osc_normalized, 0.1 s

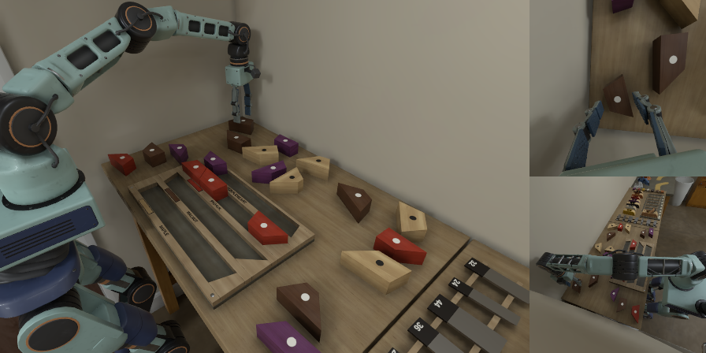R 680 214 69, 0 1 -100, -93 -37 0, 66. Base. Camera 75 -695 537, 50 65 -57, 78 -62 -3

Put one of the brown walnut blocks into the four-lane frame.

[0.001, -0.002, -0.039, 0.009, 0.005, 0.000, 0.04, 0.000, 0.000, 0.000]
